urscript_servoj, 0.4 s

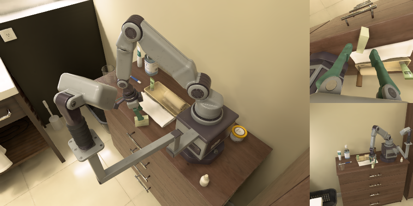R joints -33 47 123 -16 24 -10, 267 146 93, -13 -22 -97, 85 -52 0, 48. Camera -271 493 832, 53 -44 -73, -64 -77 0
servoj([-0.5790, 0.8136, 2.1493, -0.2706, 0.4250, -0.1806])
rq_move(133)

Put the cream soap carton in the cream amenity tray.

servoj([-0.5804, 0.8346, 2.1479, -0.2933, 0.4067, -0.1654])
